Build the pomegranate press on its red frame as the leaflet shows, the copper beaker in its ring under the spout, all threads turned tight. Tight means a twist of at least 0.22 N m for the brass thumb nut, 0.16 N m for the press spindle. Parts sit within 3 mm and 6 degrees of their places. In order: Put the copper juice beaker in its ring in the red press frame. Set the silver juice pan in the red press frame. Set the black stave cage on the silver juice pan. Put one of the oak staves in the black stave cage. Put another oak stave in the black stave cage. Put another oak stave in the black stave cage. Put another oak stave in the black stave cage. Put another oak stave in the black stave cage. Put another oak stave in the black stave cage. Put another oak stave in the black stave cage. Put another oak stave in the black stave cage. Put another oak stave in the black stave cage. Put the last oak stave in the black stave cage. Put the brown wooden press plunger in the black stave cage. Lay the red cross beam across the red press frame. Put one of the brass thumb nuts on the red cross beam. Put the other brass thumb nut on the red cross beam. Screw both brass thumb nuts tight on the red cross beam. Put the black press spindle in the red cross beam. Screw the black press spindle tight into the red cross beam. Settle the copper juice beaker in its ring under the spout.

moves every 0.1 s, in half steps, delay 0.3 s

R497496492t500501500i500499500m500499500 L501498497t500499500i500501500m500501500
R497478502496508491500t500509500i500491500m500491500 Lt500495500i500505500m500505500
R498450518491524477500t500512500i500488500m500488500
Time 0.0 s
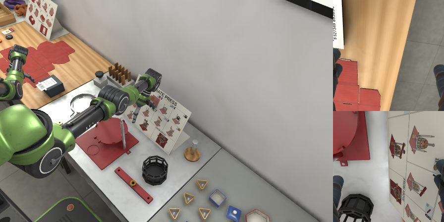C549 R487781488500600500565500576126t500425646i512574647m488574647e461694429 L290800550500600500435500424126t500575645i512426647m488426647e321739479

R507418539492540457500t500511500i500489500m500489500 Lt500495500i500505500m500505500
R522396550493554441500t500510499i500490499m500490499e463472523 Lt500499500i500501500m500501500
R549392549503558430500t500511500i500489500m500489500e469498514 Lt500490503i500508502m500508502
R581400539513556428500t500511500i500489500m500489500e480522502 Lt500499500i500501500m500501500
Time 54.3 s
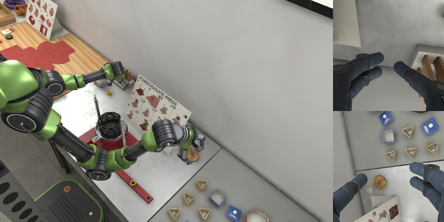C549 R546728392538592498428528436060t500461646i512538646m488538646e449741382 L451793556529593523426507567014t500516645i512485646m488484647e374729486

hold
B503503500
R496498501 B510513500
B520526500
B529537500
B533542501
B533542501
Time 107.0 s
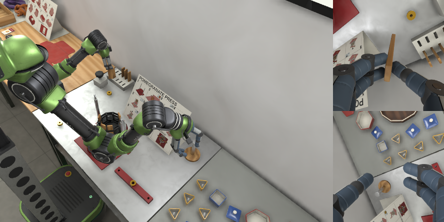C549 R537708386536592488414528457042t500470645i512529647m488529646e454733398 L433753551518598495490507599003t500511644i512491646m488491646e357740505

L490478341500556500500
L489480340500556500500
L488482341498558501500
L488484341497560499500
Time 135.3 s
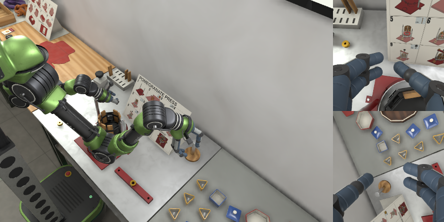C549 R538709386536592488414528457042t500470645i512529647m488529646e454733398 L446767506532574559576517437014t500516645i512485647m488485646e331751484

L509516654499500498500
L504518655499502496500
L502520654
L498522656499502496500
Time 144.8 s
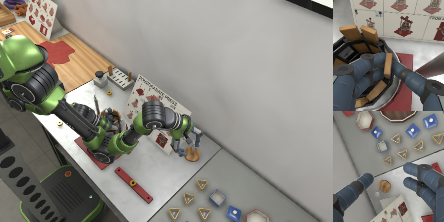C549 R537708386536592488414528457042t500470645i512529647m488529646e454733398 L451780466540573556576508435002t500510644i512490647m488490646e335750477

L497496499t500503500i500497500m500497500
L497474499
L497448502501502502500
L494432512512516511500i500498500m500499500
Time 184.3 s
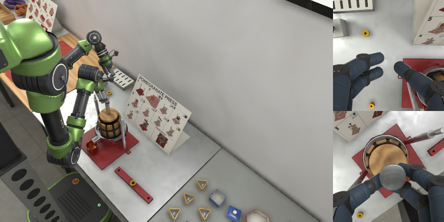C549 R439746478523597498526491404004t500490642i512519647m488502643e414729388 L436753537507598518564509424014t500516645i512485647m488486646e356725489

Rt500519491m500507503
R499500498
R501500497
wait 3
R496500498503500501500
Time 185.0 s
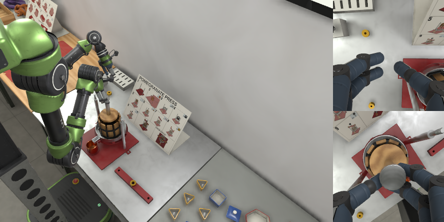C549 R439746478523597497526491404004t500490643i512519647m488502643e414729388 L436753537507598518564509424014t500516645i512485647m488486646e356725489

R495502496504500499500
R495504496
R496508498
R496520498
R497538499m500508504
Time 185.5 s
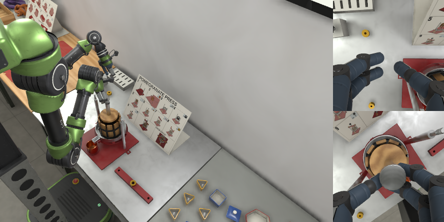C549 R439746478523597498526492404004t500490643i512519647m488502643e414729387 L436753537507598518564509424014t500516645i512485647m488486646e356725489

R497554499
R499564498
R498568497
R498570497
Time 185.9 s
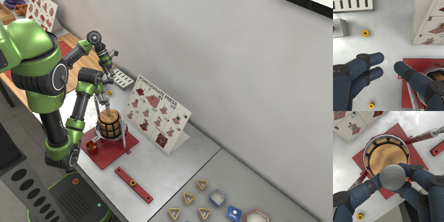C549 R439750478523597499526493404004t500490643i512519647m488502643e414729384 L436753537507598518564509424014t500516645i512485647m488486646e356725489

R498570497
R497566499
R497560499
R497550499
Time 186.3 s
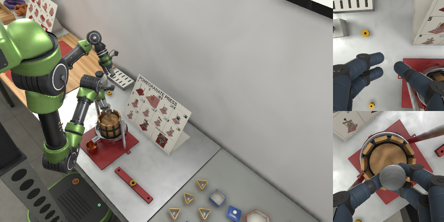C549 R439761478523597499526493404004t500490643i512519647m488503644e413728380 L436753537507598518564509424014t500516645i512485647m488486646e356725489

R499538498
R499528498
R499516498
hold
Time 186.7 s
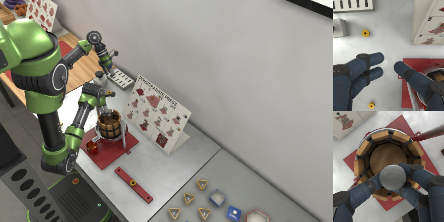C549 R439772478523597499526493404004t500490643i512519647m488503644e412728378 L436753537507598518564509424014t500516645i512485647m488486646e356725489

hold
hold
Rt500510496i500479491m500504502
Rt500499500i500499500m500500499
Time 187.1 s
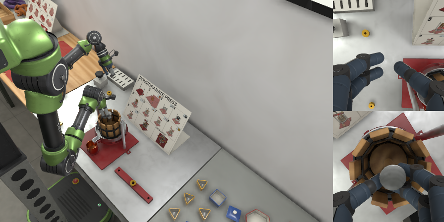C549 R439776478523597499526493404004t500490643i512519647m488503644e412728377 L436753537507598518564509424014t500516645i512485647m488486646e356725489

Rt500498500i500501500m500502500
R499500498t500497500i500502500m500503500
Rt500497500i500502499m500505501
Rt500491501i500506499m500516502
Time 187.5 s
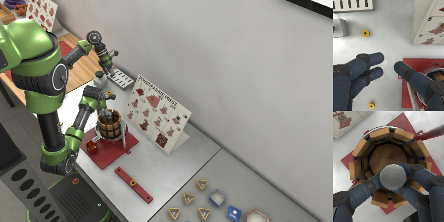C549 R439776478523597499526493404006t500489643i512521648m488503643e412728377 L436753537507598518564509424014t500516645i512485647m488486646e356725489

Rt500486502i500511498m500525502
R497498499501502502500t500487502i500509499m500529502
Rt500491501i500503499m500516501
R499494498500500500500t500495501i500498500m500505501
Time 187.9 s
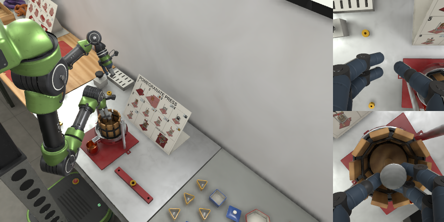C549 R439776478523597499526493404018t500483643i512525647m488511644e412728377 L436753537507598518564509424014t500516645i512485647m488486646e356725489

R499474498
R499450496499496498500
R499426488496484498500m500498500
R502420474489466495500t500498500i500501500m500501500
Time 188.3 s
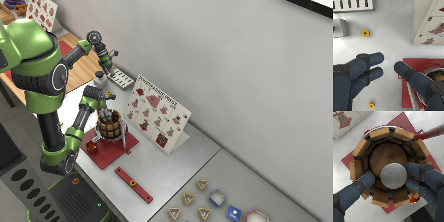C549 R439775478523597499526493404042t500472645i512530646m488531646e412728377 L436753537507598518564509424014t500516645i512485647m488486646e357725489

R509442445477442492500m500501500
R517474415469422490500
R526514390463410489500
R536542376462406487500
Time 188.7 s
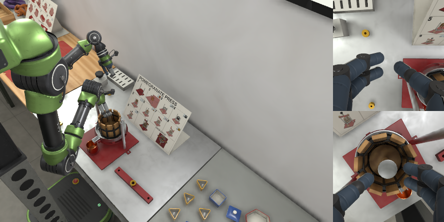C549 R439764476525597499536490407042t500470646i512529646m488529647e412728378 L436753537507598518564509424014t500516645i512485647m488486646e357725489

R545568372463408489500
R556582376464410491500
R564590385464414493500
R573592394465416495500
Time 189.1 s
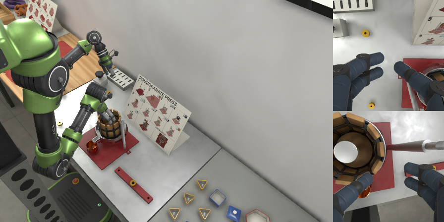C549 R444766458534594494574470440044t500469646i512530646m488530647e407726374 L436753537507598518564509424014t500516645i512485647m488486646e357725489

R580594398466420499500
R588592403469424504500
R590586401472428509500
R587578401476430514500
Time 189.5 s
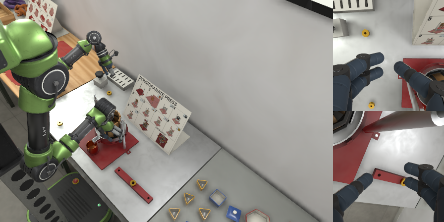C549 R455781439540591495591460489044t500469646i512530646m488530647e398724371 L436753537507598518564509424014t500516645i512485647m488486646e357725489

R574564396481434518500
R561550395488438521500
R544538399493444525500
R531530408496448529500
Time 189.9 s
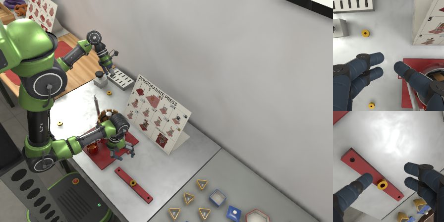C549 R470795424536593498588467532044t500469646i512530646m488530647e394726382 L436753537507598518564509424014t500516645i512485647m488486646e357725489

R520528423497452534500
R514530439497456534500
R509538460498468526500
R506540477497480517500
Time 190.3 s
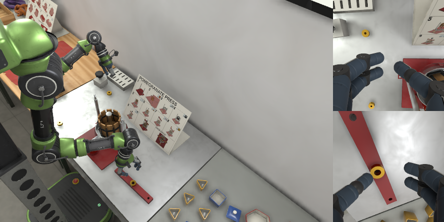C549 R477802408521598504577481560044t500469646i512530646m488530647e396728392 L436753537507598518564509424014t500516645i512485647m488486646e356725489

R502530489498490508500
hold
R499504498
hold
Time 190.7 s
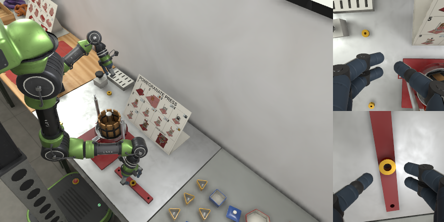C549 R478808401505600506567492574044t500469646i512530646m488530647e404729396 L436753537507598518564509424014t500516645i512485647m488486646e356725489

hold
hold
hold
R502520499
R503538498
